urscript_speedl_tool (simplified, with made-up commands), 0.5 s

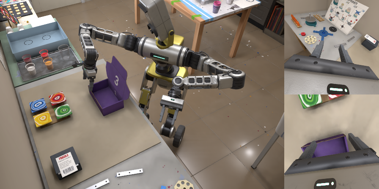R -330 1041 1086, -22 97 -11, -45 0 89, 104. L 121 960 733, -30 41 -86, -94 0 34, 50. Base. Camera 1196, 0 72 69, 100 0 0

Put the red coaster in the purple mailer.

right: speedl(in_tool([0.000, 0.000, 0.000, 0.00, 0.00, 0.00]), a=5)
right: rq_move(14)
left: speedl(in_tool([0.000, 0.000, 0.000, 0.00, 0.00, 0.00]), a=5)
left: rq_move(139)
set_base([0.005, 0.000, 0.062])
